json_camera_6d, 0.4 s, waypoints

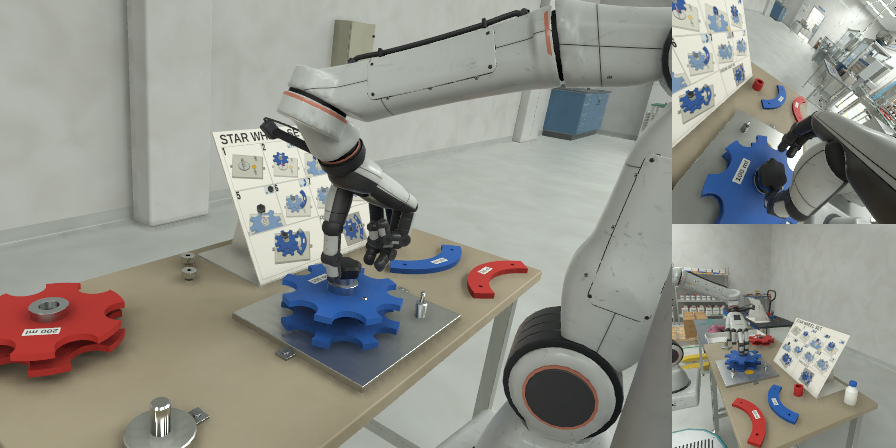R 33 62 839, -10 94 33, 72 -17 68, 73, tips 20 17 177, 34 111 178, 9 111 178, -14 57 94, -30 56 85. Base. Camera 447, 10 -94 -33
{"arm": {"position": [0.033, 0.062, 0.839], "rotation": [-0.688, -0.307, 0.657, 0.719, -0.166, 0.675], "gripper": 0.073, "thumb": [0.020, 0.017, 0.177], "index": [0.034, 0.111, 0.178], "middle": [0.009, 0.111, 0.178], "ring": [-0.014, 0.057, 0.094], "little": [-0.030, 0.056, 0.085]}, "base": [0.000, 0.000, 0.000]}

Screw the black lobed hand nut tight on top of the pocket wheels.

{"arm": {"position": [0.024, 0.060, 0.843], "rotation": [-0.690, -0.307, 0.656, 0.717, -0.160, 0.678], "gripper": 0.056, "thumb": [0.022, 0.024, 0.177], "index": [0.034, 0.111, 0.178], "middle": [0.009, 0.111, 0.178], "ring": [-0.014, 0.057, 0.094], "little": [-0.030, 0.056, 0.085]}, "base": [0.000, 0.000, 0.000]}
